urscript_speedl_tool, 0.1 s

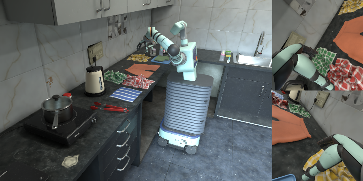R 176 670 2360, -6 95 -31, -92 -17 -35, 81, tips 13 -10 103, 18 89 104, 3 90 105. L 69 473 1738, 0 100 0, 74 0 -67, 81, tips 13 10 103, 18 -89 104, 3 -89 105. Base. Camera 1597, 1 45 89, 100 -2 0

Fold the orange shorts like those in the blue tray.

speedl(in_tool([0.056, 0.291, 0.074, 0.30, -0.14, -0.75]), a=5) # right
rq_move(0) # right
set_thumb([0.000, 0.000, 0.000]) # right
set_index([0.000, 0.000, 0.000]) # right
set_middle([0.000, 0.000, 0.000]) # right
speedl(in_tool([-0.004, 0.000, 0.000, 0.00, 0.00, 0.00]), a=5) # left
rq_move(0) # left
set_thumb([0.000, 0.000, 0.000]) # left
set_index([0.000, 0.000, 0.000]) # left
set_middle([0.000, 0.000, 0.000]) # left
set_base([0.000, 0.000, 0.00])
